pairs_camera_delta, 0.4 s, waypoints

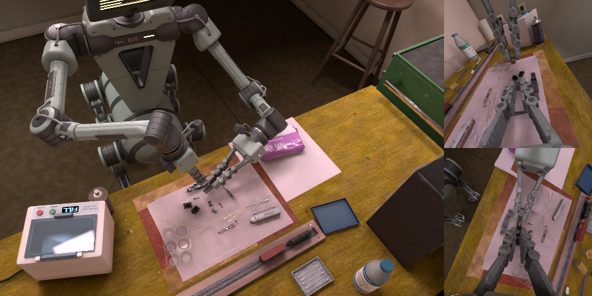R -63 79 938, 29 49 82, 63 55 -55, 8. L -17 92 1000, -70 70 -10, -63 -55 55, 10. Camera 916, 7 -59 -81

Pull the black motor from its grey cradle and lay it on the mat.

R: position x=-64 y=+29 z=+7 rotation rx=-1.5 ry=-6.7 rz=+14.9 grip=-8 | L: position x=+7 y=+19 z=+6 rotation rx=+6.4 ry=-2.2 rz=+5.4 grip=-10
